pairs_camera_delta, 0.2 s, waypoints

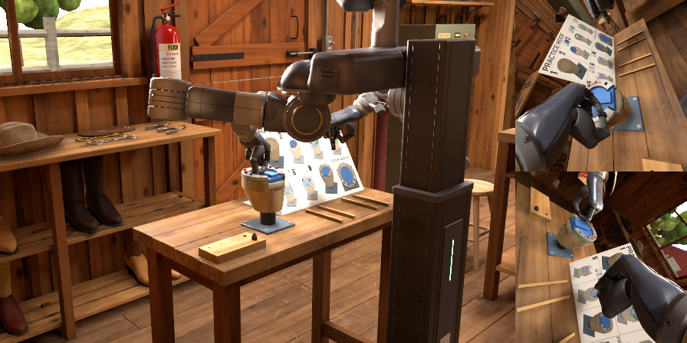R 242 -80 1798, -17 89 42, -99 -14 -10, 0, tips 21 44 80, 17 48 125, 7 44 74, -10 40 66, -22 39 60. L 9 9 1653, 0 97 25, -40 23 -89, 4, tips 18 -32 106, 18 -57 108, 6 -45 62, -10 -43 56, -22 -42 51. Base. Camera 1394, -1 -97 -25

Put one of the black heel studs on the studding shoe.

R: position x=-1 y=+0 z=+0 rotation rx=+0.0 ry=+0.0 rz=-0.1 thumb thumb_x=+0 thumb_y=+0 thumb_z=+0 index index_x=+0 index_y=+0 index_z=+0 middle middle_x=+0 middle_y=+0 middle_z=+0 ring ring_x=+0 ring_y=+0 ring_z=+0 little little_x=+0 little_y=+0 little_z=+0 | L: position x=+0 y=+1 z=+1 rotation rx=+0.1 ry=+16.1 rz=+3.6 grip=-4 thumb thumb_x=-2 thumb_y=-2 thumb_z=-2 index index_x=+1 index_y=+9 index_z=-5 middle middle_x=+0 middle_y=+0 middle_z=+0 ring ring_x=+0 ring_y=+0 ring_z=+0 little little_x=+1 little_y=+1 little_z=+1 | base forward=+0 left=+0 turn_left=+0.0
